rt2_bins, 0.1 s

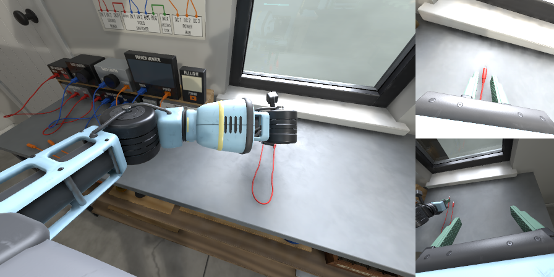R 505 -343 264, 69 11 -71, 15 -99 -1, 110. L 691 -43 36, 72 2 -70, 2 -100 -1, 27. Base. Head 17 46. Camera 231 24 429, 67 21 -72, 29 -96 0

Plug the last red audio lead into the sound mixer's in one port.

0 128 128 128 128 128 128 0 129 127 126 126 129 128 193 128 128 128 128 128
